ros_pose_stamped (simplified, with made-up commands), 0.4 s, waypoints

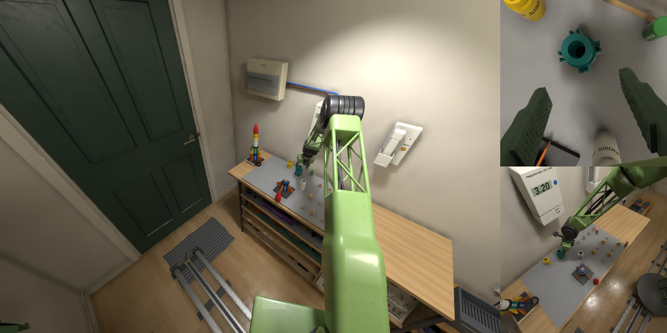R 1067 5 128, 34 4 -94, 12 -99 0, 69. Base. Camera 24 211 931, 76 14 -63, 18 -98 0
pose: {position: {x: 1.0670, y: 0.0052, z: 0.1277}, orientation: {x: -0.983, y: -0.061, z: -0.173, w: 0.011}}
gripper: {position: 0.0688}
base: {forward: 0.0000, left: 0.0000, turn_left: 0.000}

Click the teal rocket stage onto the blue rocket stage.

pose: {position: {x: 1.1060, y: 0.0103, z: 0.1021}, orientation: {x: -0.983, y: -0.061, z: -0.174, w: 0.011}}
base: {forward: 0.0000, left: 0.0001, turn_left: 0.000}
